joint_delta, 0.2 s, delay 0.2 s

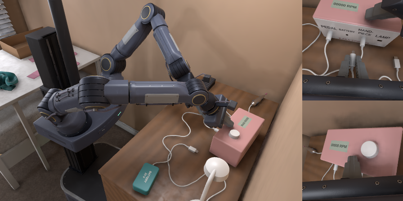R joints -6 56 31 54 140 -43 36, 723 21 107, 56 41 -72, 8 -89 -44, 0. L joints -5 37 21 91 110 -35 56, 627 69 71, 66 -10 -75, -15 -99 0, 13. Torso joints 497. Base. Camera 728 -623 675, -36 69 -63, 88 47 1

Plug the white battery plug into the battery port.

R499515495494499492499500 L566565532409542529348487 T499 B500500500
